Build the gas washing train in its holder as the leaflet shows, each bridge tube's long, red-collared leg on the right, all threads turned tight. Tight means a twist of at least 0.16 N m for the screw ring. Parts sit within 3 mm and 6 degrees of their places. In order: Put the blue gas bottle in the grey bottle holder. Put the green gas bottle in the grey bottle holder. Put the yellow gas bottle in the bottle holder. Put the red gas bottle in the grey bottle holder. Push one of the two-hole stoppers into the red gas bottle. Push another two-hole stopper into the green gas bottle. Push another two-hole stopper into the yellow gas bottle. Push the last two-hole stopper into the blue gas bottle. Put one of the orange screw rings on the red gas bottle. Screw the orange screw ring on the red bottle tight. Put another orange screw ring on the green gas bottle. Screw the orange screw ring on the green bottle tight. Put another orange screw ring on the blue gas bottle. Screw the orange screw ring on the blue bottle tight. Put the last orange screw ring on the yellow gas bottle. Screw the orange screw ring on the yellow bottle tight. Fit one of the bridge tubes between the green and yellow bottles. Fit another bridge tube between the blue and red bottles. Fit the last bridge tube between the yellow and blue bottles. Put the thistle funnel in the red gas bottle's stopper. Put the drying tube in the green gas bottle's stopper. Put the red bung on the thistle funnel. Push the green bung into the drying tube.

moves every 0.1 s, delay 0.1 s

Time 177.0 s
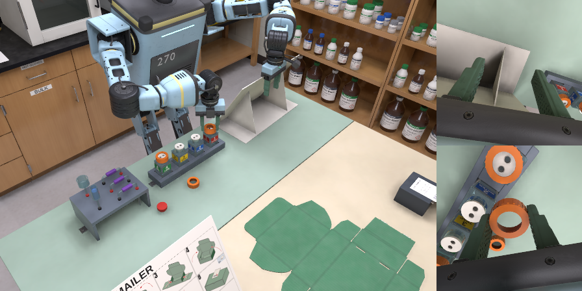C541 R489725534500600499599500513046e421668501 L553699567500600500438500422062e562638643

R473494499501460500500
R476495499501465500500
R481496499500471500500
R488497500500480501500
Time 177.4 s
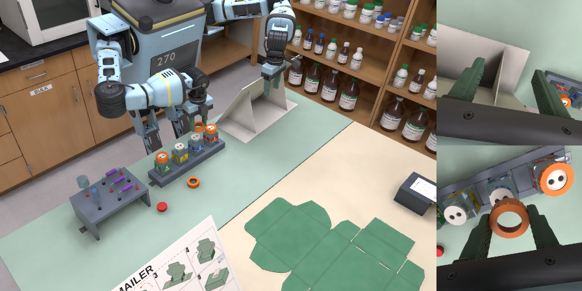C541 R478722533500600500578500563046e411666498 L553699567500600500438500422062e562638643

R493498500500488501500
R496499500500494500500
hold
R500500500
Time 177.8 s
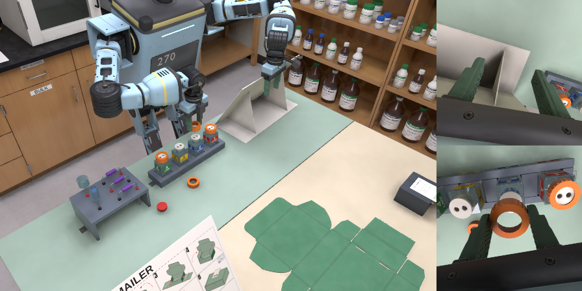C541 R475722533499600500566501575046e408665498 L553699567500600500438500422062e562638643

hold
hold
hold
R500506500
R501514500
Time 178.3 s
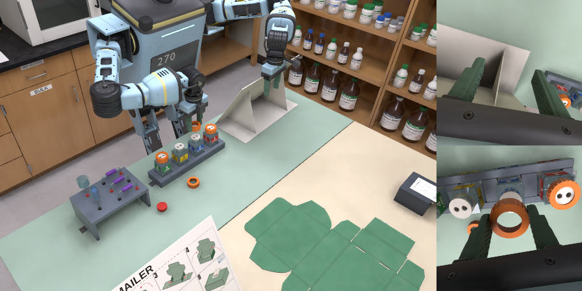C541 R475722533499600500566501575046e408665498 L553699567500600500438500422062e562638643

R502521500
R502524500e502509502
R501520501e502507501
R501514501e501505501
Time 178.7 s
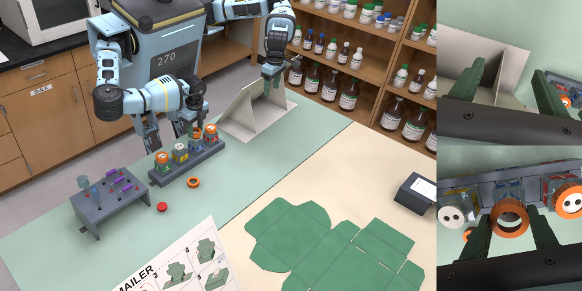C541 R475731533499600500567501575046e408669498 L553699567500600500438500422062e562638643

R501511500
R501507500
hold
R500506500 L500501500
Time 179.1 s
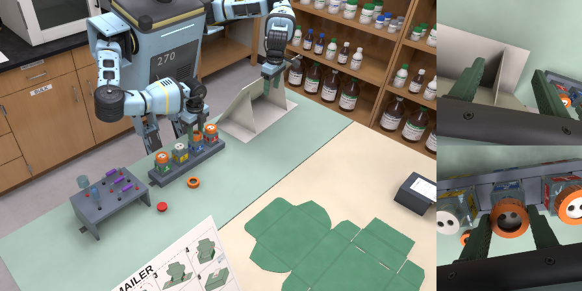C541 R476734533499600499567501575046e409670499 L553699567500600500438500422062e562638643

hold
hold
R500506500501518499500
R500506500500537499500
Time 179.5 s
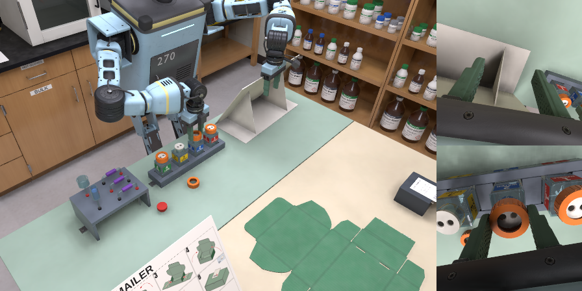C541 R476734533499600499568502573046e409670499 L553699567500600500438500422062e562638643

R500506500500550499500
R500502500500554500500e499506501
R501502500500557500500
R501502500500558500500
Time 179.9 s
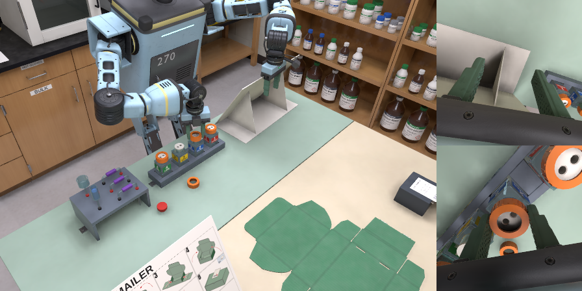C541 R476735533499600499600501508046e408673499 L553699567500600500438500422062e562638643

R501502500501559500500
R501502499501559500500e499506501
R500502500500558500500
R500502500500558500500
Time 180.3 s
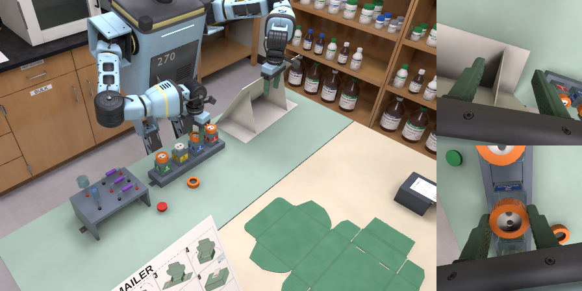C541 R476735533499600500571501430045e408676500 L553699567500600500438500422062e562638643

R500502500500558500500
R500502499501558500500
R500502499500557500500e498506502
R500502500500558500500
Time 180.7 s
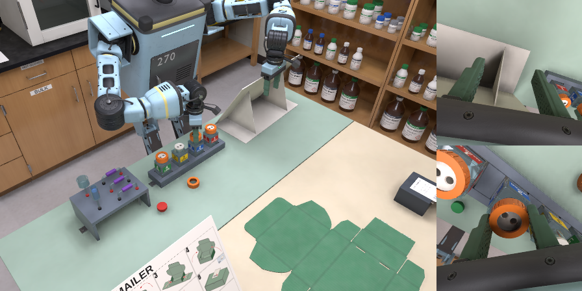C541 R476735533499600500494500400045e407680500 L553699567500600500438500422062e562638643

R500502500500558500500
R500502500500559500500
R500502500500558500500e498508502
R500502500500558499500
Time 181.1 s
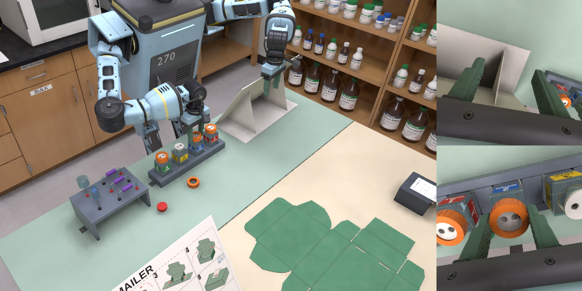C541 R476735533499600500421499438045e407683502 L553699567500600500438500422062e562638643

R500502500500558499500
R501502500500558500500
R501502500500559500500e499509503
R501502500500557499500
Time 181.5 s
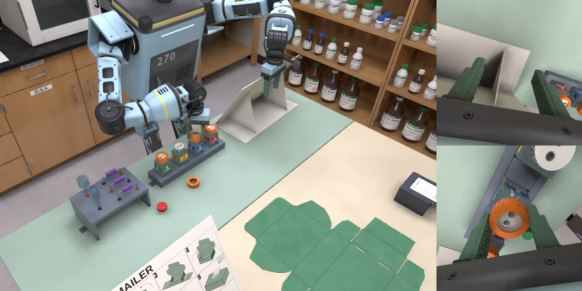C541 R475735533498600500402499519045e406687503 L553699567500600500438500422062e562638643

R501502500500546499500
R501501500500533500500
R501501500500519500500
hold
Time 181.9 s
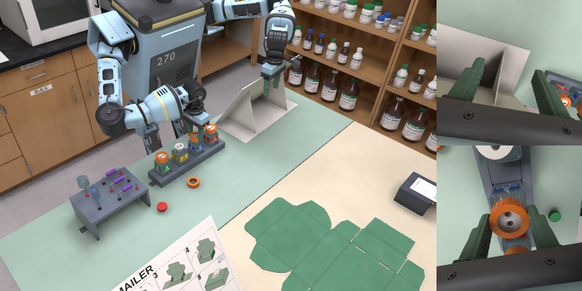C541 R475736533499600500430499571045e406690504 L553699567500600500438500422062e562638643

R501501500500501499500
hold
R501501500500500499512
hold
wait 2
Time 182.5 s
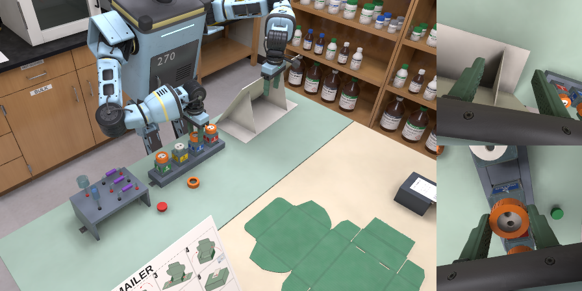C541 R475736533499600500432499573045e406691504 L553699567500600500438500422062e562638643

hold
R500500500
R499500500500497500500
R500500500500483500500
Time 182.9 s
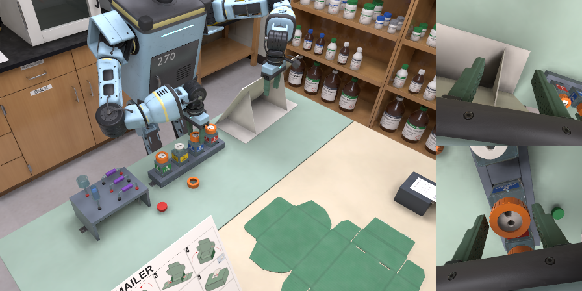C541 R476736533499600500432500573057e406691504 L553699567500600500438500422062e562638643

R500500500500466500500
R500500500500454500500e501489495
R500500500500447500500
R500499500500445500500
